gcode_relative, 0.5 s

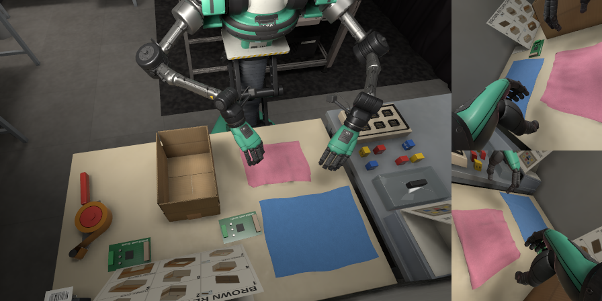R 531 -145 943, 1 -1 -100, 82 57 0, 60, tips 15 9 124, 21 84 125, 4 85 125, -12 85 121, -28 87 109. L 588 130 925, 0 1 -100, -71 71 1, 60, tips 15 -9 125, 21 -84 125, 4 -85 125, -13 -85 122, -27 -87 109. Base. Camera 964 -307 1711, -50 9 -86, 17 99 0

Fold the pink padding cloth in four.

T1 G91 G1 X-0.2 Y-0.1 Z-35.6 A0.1 B0.0 C0.0 S60.6
T2 G91 G1 X0.3 Y-0.3 Z-34.4 A0.1 B0.1 C0.0 S60.5
